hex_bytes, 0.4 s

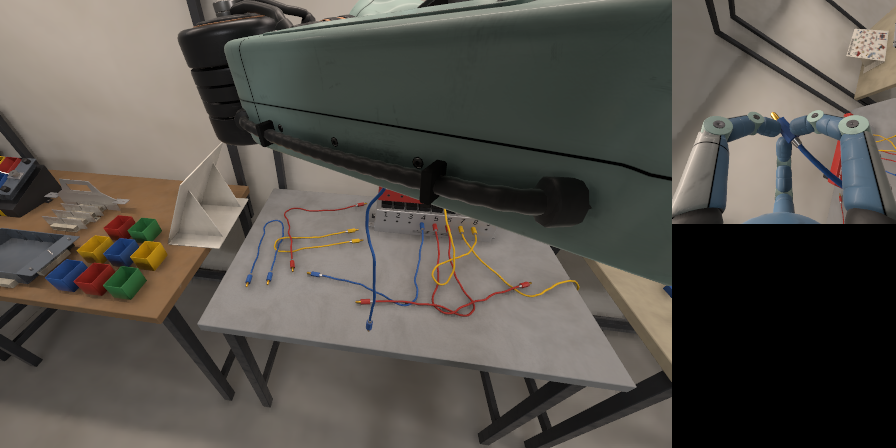R 136 37 373, 81 -7 59, 6 100 4, 14, tips 0 -13 131, 14 8 132, -14 8 132. Base. Camera 1565, 0 66 75, 100 0 0

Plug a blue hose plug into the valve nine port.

795A9CA747B59607D8FF38008008008008008008008008007FD7FC800
